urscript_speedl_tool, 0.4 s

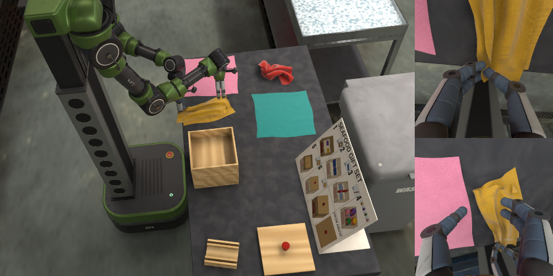R -41 1505 1333, 1 98 -17, 8 -18 -98, 60, tips 0 -39 146, 12 37 146, -12 38 147. L -228 1545 1270, 0 100 1, 9 1 -100, 0, tips 0 7 146, 12 -5 147, -12 -6 148. Base. Camera 1566, -5 81 58, 100 7 0

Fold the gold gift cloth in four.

speedl(in_tool([-0.001, -0.014, 0.006, -0.02, 0.00, -0.01]), a=5) # right
rq_move(133) # right
set_thumb([0.000, 0.000, 0.000]) # right
set_index([0.000, 0.000, 0.000]) # right
set_middle([0.000, 0.000, 0.000]) # right
speedl(in_tool([0.000, 0.000, 0.000, 0.00, 0.00, 0.00]), a=5) # left
rq_move(255) # left
set_thumb([0.000, 0.000, 0.000]) # left
set_index([0.000, 0.000, 0.000]) # left
set_middle([0.000, 0.000, 0.000]) # left
set_base([0.000, 0.000, 0.000])
